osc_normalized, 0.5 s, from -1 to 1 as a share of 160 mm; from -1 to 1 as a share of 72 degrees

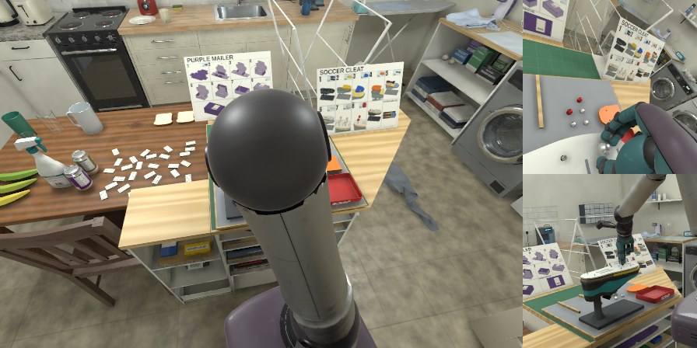R 505 -125 229, 0 1 -100, 60 -80 -1, 21, tips 15 29 125, 24 65 125, 6 65 125, -10 40 66, -22 39 60. Base. Camera 15 129 754, 62 -20 -76, -31 -95 0

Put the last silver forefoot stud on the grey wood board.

[0.005, -0.001, 0.003, 0.000, 0.004, -0.799, 0.56, 0.000, 0.000, 0.000, 0.000, 0.000, 0.000, 0.000, 0.000, 0.000, 0.000, 0.000, 0.000, 0.000, 0.000, 0.000, 0.000, 0.000, 0.000]
